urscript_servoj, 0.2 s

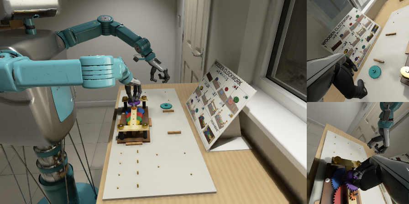R joints 101 15 -105 107 60 -50 55, 437 65 112, 0 0 -100, 64 77 0, 5, tips 15 37 124, 24 58 125, 6 57 125. L joints 115 45 -122 96 81 -37 33, 580 213 134, 0 0 -100, -91 42 0, 18, tips 17 -24 106, 17 -69 107, 6 -44 74. Torso joints 322. Base. Camera 480 -863 564, 5 89 -45, 100 -6 -1
servoj([1.7682, 0.2695, -1.8384, 1.8674, 1.0426, -0.8695, 0.9673]) # right
rq_move(241) # right
set_thumb([0.015, 0.037, 0.124]) # right
set_index([0.024, 0.058, 0.125]) # right
set_middle([0.006, 0.057, 0.125]) # right
servoj([2.0005, 0.7857, -2.1287, 1.6677, 1.4136, -0.6416, 0.5730]) # left
rq_move(208) # left
set_thumb([0.017, -0.024, 0.106]) # left
set_index([0.017, -0.069, 0.107]) # left
set_middle([0.006, -0.044, 0.074]) # left
set_torso([0.322])
set_base([0.000, 0.000, 0.0000])

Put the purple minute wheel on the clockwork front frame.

servoj([1.7548, 0.2691, -1.8443, 1.8619, 1.0263, -0.8651, 0.9697]) # right
rq_move(255) # right
set_thumb([0.017, 0.050, 0.120]) # right
set_index([0.022, 0.051, 0.123]) # right
set_middle([0.006, 0.052, 0.123]) # right
servoj([1.9999, 0.7844, -2.1284, 1.6661, 1.4146, -0.6416, 0.5721]) # left
